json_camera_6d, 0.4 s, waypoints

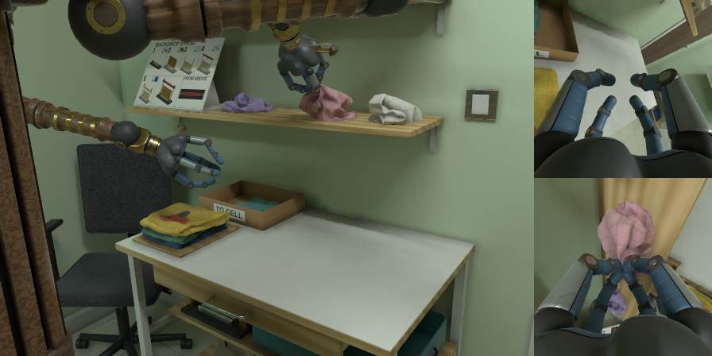R 136 -278 1372, 38 50 78, -84 54 6, 5, tips 0 -14 176, 12 1 174, 0 10 173, -9 -1 173. L -160 -23 1394, 91 38 15, 40 -91 -15, 45, tips 0 32 179, 32 0 179, 0 -32 179, -32 0 179. Base. Camera 617, -4 -96 -28
{"right": {"position": [0.136, -0.278, 1.372], "rotation": [0.389, 0.681, -0.621, -0.840, 0.538, 0.064], "gripper": 0.005, "thumb": [0.000, -0.014, 0.176], "index": [0.012, 0.001, 0.174], "middle": [0.000, 0.010, 0.173], "ring": [-0.009, -0.001, 0.173]}, "left": {"position": [-0.160, -0.023, 1.394], "rotation": [-0.077, -0.200, 0.977, 0.396, -0.905, -0.154], "gripper": 0.045, "thumb": [0.000, 0.032, 0.179], "index": [0.032, 0.000, 0.179], "middle": [0.000, -0.032, 0.179], "ring": [-0.032, 0.000, 0.179]}, "base": [0.000, 0.000, 0.000]}

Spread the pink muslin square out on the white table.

{"right": {"position": [0.136, -0.278, 1.372], "rotation": [0.389, 0.681, -0.621, -0.840, 0.538, 0.064], "gripper": 0.000, "thumb": [0.000, -0.009, 0.173], "index": [0.005, 0.000, 0.170], "middle": [0.000, 0.005, 0.170], "ring": [-0.005, 0.000, 0.170]}, "left": {"position": [-0.160, -0.023, 1.394], "rotation": [-0.077, -0.199, 0.977, 0.396, -0.905, -0.154], "gripper": 0.045, "thumb": [0.000, 0.032, 0.179], "index": [0.033, 0.000, 0.178], "middle": [0.000, -0.032, 0.179], "ring": [-0.032, 0.000, 0.179]}, "base": [0.000, 0.000, 0.000]}
